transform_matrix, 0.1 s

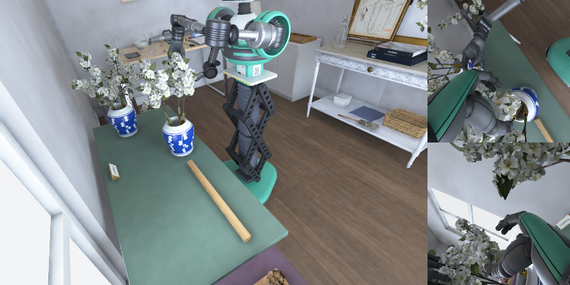R 441 -281 1104, -4 90 43, 100 0 8, 68, tips 15 5 124, 23 88 126, 7 88 125, -10 40 66, -22 39 59. L 343 -107 1214, 17 50 -85, -11 87 48, 68, tips 15 -5 124, 24 -88 125, 6 -88 125, -10 -40 67, -21 -39 60. Base. Camera 786 1019 1591, -37 -71 -60, -85 52 -9
right matrix: -0.073 0.997 -0.039 0.441 -0.431 0.004 0.902 -0.281 0.899 0.082 0.430 1.104; gripper: 0.068; thumb: 0.015 0.005 0.124; index: 0.023 0.088 0.126; middle: 0.007 0.088 0.125; ring: -0.010 0.040 0.066; little: -0.022 0.039 0.059
left matrix: -0.980 -0.112 0.167 0.343 -0.014 0.868 0.497 -0.107 -0.201 0.484 -0.851 1.214; gripper: 0.068; thumb: 0.015 -0.005 0.124; index: 0.024 -0.088 0.125; middle: 0.006 -0.088 0.125; ring: -0.010 -0.040 0.067; little: -0.021 -0.039 0.060
base: 0.000 0.000 0.000

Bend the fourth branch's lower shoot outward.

right matrix: -0.073 0.997 -0.039 0.441 -0.431 0.004 0.902 -0.281 0.899 0.083 0.430 1.104; thumb: 0.015 0.006 0.124; little: -0.021 0.040 0.059
left matrix: -0.962 0.110 0.252 0.341 0.221 0.852 0.474 -0.095 -0.163 0.511 -0.844 1.216; little: -0.020 -0.039 0.060
